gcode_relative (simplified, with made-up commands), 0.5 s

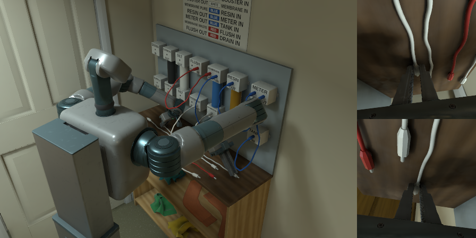R 561 -262 19, -14 -63 -77, 98 -22 0, 15. L 710 301 18, 19 61 -77, -95 30 0, 14. Base. Camera -527 -753 1042, 68 52 -52, 59 -80 -2

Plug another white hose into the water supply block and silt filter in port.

T1 G91 G1 X0.0 Y0.0 Z0.0 A0.0 B0.0 C0.0 S0.1
T2 G91 G1 X-0.2 Y0.2 Z-0.3 A0.0 B0.2 C0.0 S0.0
